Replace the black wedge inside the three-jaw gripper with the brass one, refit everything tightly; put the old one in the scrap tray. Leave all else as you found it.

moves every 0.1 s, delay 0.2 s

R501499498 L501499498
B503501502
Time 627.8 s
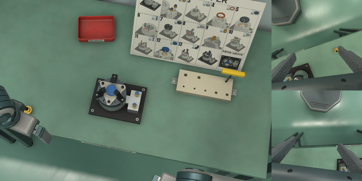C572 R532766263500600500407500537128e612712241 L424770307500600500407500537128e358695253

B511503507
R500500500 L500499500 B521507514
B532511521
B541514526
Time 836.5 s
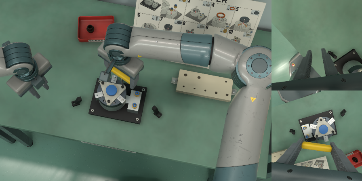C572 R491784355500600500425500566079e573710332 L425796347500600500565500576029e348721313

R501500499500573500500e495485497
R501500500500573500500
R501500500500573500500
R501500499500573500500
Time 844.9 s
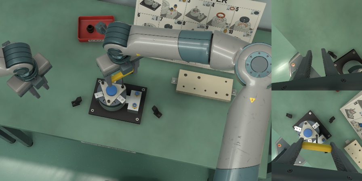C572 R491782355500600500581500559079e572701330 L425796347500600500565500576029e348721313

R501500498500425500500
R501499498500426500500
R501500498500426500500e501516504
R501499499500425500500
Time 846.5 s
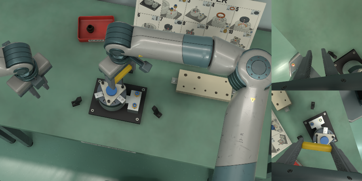C572 R492782355500600500436500423079e574719334 L425797347500600500565500576029e348721313

hold
hold
R501500499500524500500
R501500498500547500500
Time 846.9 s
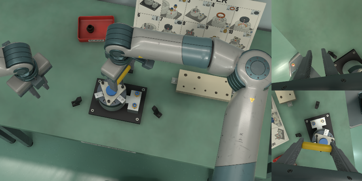C572 R492784355500600500444500417079e574720334 L425796347500600500565500576029e348721313

R501500498500566500500e499492499
R501500498500572500500
R501500498500573500500
R501500499500573500500
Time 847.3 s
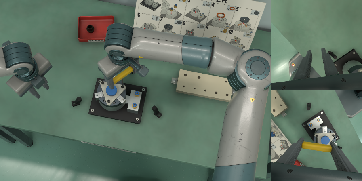C572 R492784355500600500415500447079e574719334 L425797347500600500565500576029e348721313

R501500499500573500500
R501500499500573500500e499488498
R500500499500573500500
R500500499500573500500
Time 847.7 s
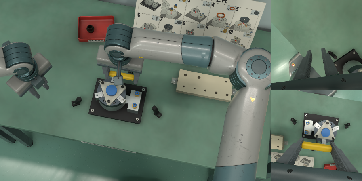C572 R492784355500600500404500529079e574716334 L425796347500600500565500576029e348721313

R500500499500573500500
R501501499500573500500
R501501499500573500500
R501500499500573500500e497486497
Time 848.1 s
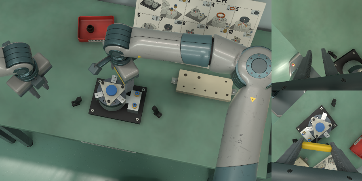C572 R491784355500600500459500591079e573711333 L425796347500600500565500576029e348721313

R501500499500573500500
R501500499500573500500
R501501499500573500500
R501501499500573499500
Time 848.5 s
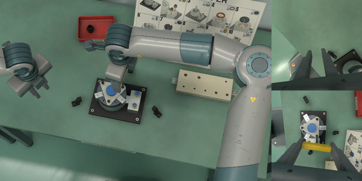C572 R491784355500600500532500595079e573707332 L425797347500600500565500576029e348721313

R501501499500573500500e494483496
R501501499500573499500
R501501499500573500500
R501501499500574500500
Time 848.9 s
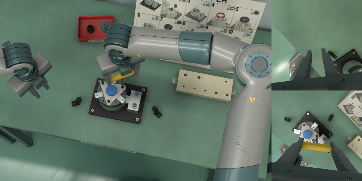C572 R491784355500600500596500529079e572702330 L425796347500600500565500576029e348721313

R502501499500575500500
R502501499500576500500
R502500499500571500500
R501496499500544499500
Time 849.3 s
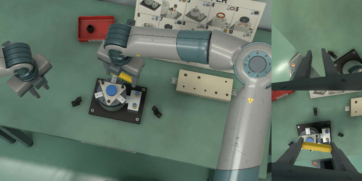C572 R492784355500600500584500446079e570695328 L425796347500600500565500576029e348721313

R501493499500510499500
R500492499500472499500
R501494499501447500500e504513505
R501497499500432500500e506519507
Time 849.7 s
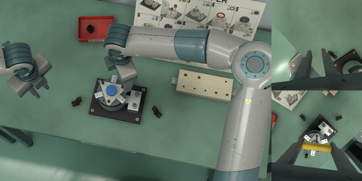C572 R492784355500600500539500408079e568690327 L425797347500600500565500576029e348721313

R500499499500427500500
R500499499500426500500
R500499499500425500500
R500499498500425501500e505520506
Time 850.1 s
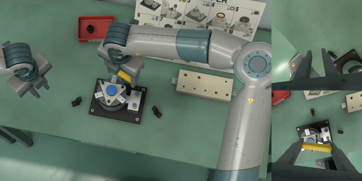C572 R492782355500600500589500455079e570695328 L425796347500600500565500576029e348720313

R501499498500425501500
R501499498500426501500
R501499499500426500500
R501499498500426500500
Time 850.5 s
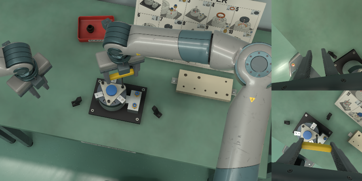C572 R491782355500600500592500539079e572702330 L425796347500600500565500576029e348721313

R500499499500425500500e501515504
R501500498500425500500
R501499498500425500500
R501500498500425500500
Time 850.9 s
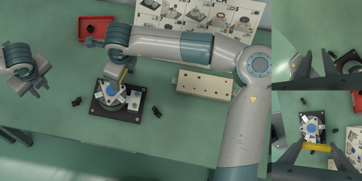C572 R491782355500600500530500595079e573708332 L425796347500600500565500576029e348721313

R501499499500426500500
R502499499500426500500e502512502
R502499499500426500500
R501499499500426500500
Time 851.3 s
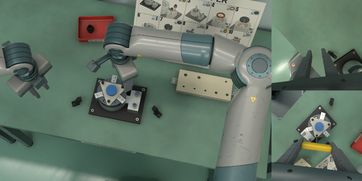C572 R491782355500600500446500584079e574713333 L425796347500600500565500576029e348720313

R501499498500427500500
R501499499500428500500
R501499499501429500500e501508501
R501499499500429500500
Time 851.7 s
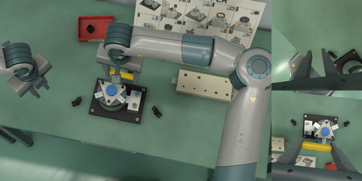C572 R492782355500600500403500524079e574716334 L425796347500600500565500576029e348721313

R501499499500430500500
R501502499500445500500
R501506499501468500500
R501507499501487500500
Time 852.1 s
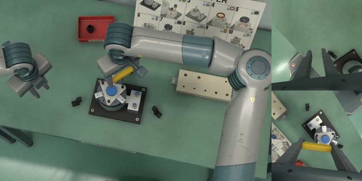C572 R492782355500600500423500436079e574719334 L425796347500600500565500576029e348721313

hold
hold
hold
R501500499500524500500
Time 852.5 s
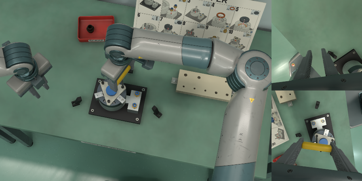C572 R492784355500600500444500417079e574721334 L425796347500600500565500576029e348721313

R501500499500548500500
R501500498500567500500
R501500498500572500500e500492499
R501500498500572500500
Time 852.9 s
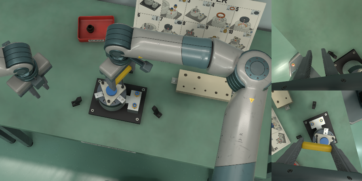C572 R492784355500600500428500431079e574721334 L425797347500600500565500576029e348721313

R501501498500573500500
R501500499500573500500
R501500499500573500500e500490498
R501500499500573500500
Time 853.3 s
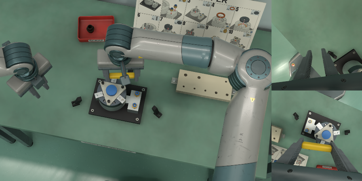C572 R492784355500600500400500507079e574718334 L425796347500600500565500576029e348720313

R501500499500573500500
R500500499500573500500
R501500499500573500500
R501500499500573500500e497488498
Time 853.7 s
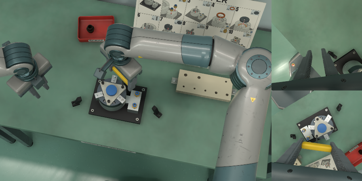C572 R492784355500600500432500573079e574714333 L425797347500600500565500576029e348721313

R501500499500573500500
R501500499500573500500
R501500499500573500500
R501500499500573500500
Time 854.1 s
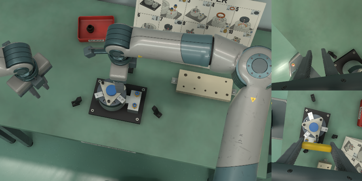C572 R491784355500600500521500598079e574710332 L425797347500600500565500576029e348721313

R501500499500573499500e494484497
R501501499500573499500
R501501499500573499500
R501501499500573500500
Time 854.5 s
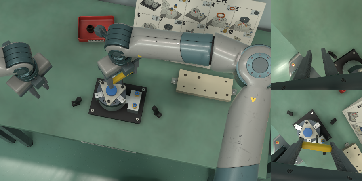C572 R491784355499600500587501549079e573706331 L425796347500600500565500576029e348721313

R501501499500573500500
R502501499500573500500
R502501499500574500500e492481495
R501500499500571500500
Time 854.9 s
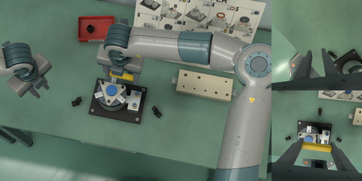C572 R492784355500600500594500466079e572700330 L425796347500600500565500576029e348721313

R501497499
R501493499500514499500
R501492500500475499500
R501493499500449500500
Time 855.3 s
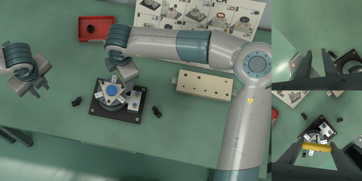C572 R492784355500600500542500409079e570694328 L425796347500600500565500576029e348721313

R501497499500433500500
R500499499500427500500
R500499499501425500500
R500499499501425500500e504518505
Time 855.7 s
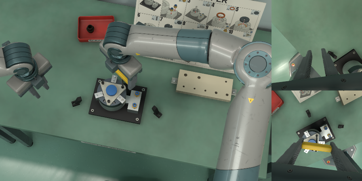C572 R492783355500600500576500435079e571697329 L425796347500600500565500576029e348720313

R501499498500426501500
R501498498500426500500
R501499498500426500500
R500499498500425500500
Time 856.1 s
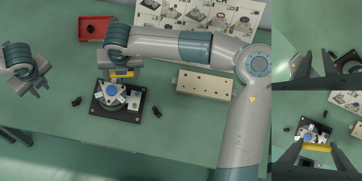C572 R491783355500600500599500517079e572703331 L425797347500600500565500576029e348721313

R500500499500425500500e501516504
R501499498500425500500
R501499499500426500500
R501499498500426500500
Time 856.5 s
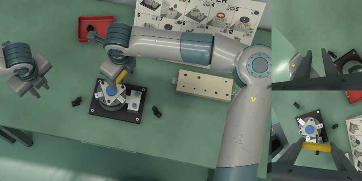C572 R491782355500600500551500586079e573709332 L425796347500600500565500576029e348721313

R501499499500425500500
R501499499500425500500e499512503
R502499499500426500500
R502499498500428500500
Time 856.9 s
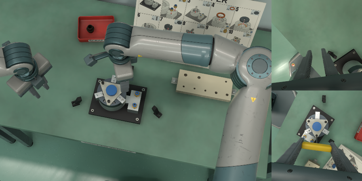C572 R491782355500600500478500598079e574713333 L425796347500600500565500576029e348721313

R502500498500429500500
R502499499501429500500
R501499499500429500500
R501499499500428500500e497509502
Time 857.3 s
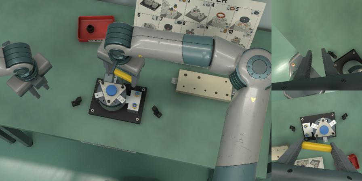C572 R492783355500600500407500537079e574717334 L425796347500600500565500576029e348720313

R501499499500429500500
R501499500501429500500
R501501499501441500500
R501505499501463500500
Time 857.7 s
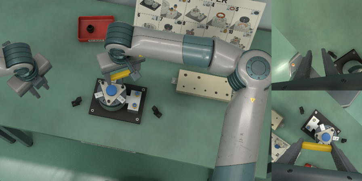C572 R492782355500600499406500466079e574720334 L425797347500600500565500576029e348721313

R500507499
hold
R501502499
hold
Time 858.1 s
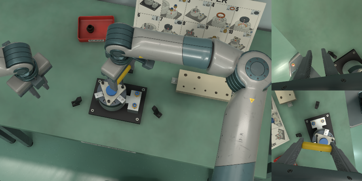C572 R492784355500600500444500417079e574723335 L425796347500600500565500576029e348721313

hold
R501500499500522500500
R501500499500544500500e501494499
R501501498500562500500
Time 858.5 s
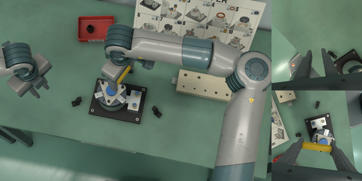C572 R492784355500600500444500417079e574723335 L425796347500600500565500576029e348721313

R501501498500567500500
R501501498500568500500
R501500499500568500500
R501500499500568500500
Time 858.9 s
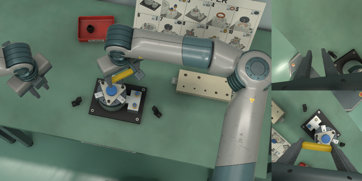C572 R492784355500600500408500461079e574721334 L425796347500600500565500576029e348721313

R501501499500568500500e499492499
R501501499500569500500
R500501499500569500500
R500500499500569500500
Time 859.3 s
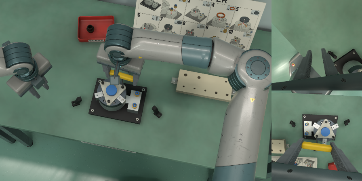C572 R492784355500600500408500539079e574719334 L425797347500600500565500576029e348721313

R500500499500566500500
R501500499500556500500
R501500499501544500500
R501500499501534500500e499494499
